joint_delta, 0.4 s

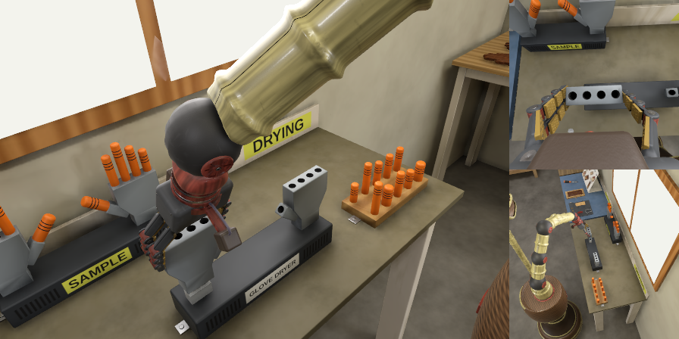R joints -48 31 -1 98 -34 40 76, 575 449 214, 45 -4 -89, -7 -100 0, 103. Torso joints 248. Base. Camera 162 642 651, 62 -53 -57, -69 -72 -8

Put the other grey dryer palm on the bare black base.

R501511504493497496505492 B500500500
